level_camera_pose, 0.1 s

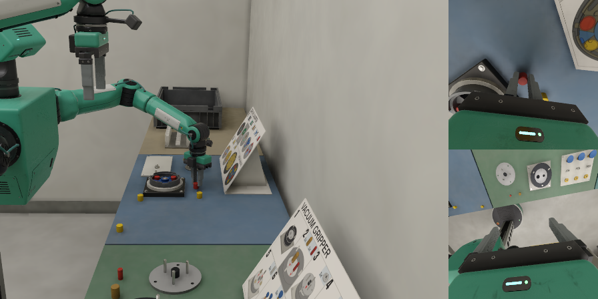R -273 194 990, 0 100 0, 5 0 -100, 110. L -87 712 1742, -1 100 0, 78 0 -63, 20. Base. Camera 743, 1 31 95, 100 -3 0
R432549498500600500505500400110 L478678686499600500578500437020 B500500500

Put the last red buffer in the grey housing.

L477670685500600500580500440000
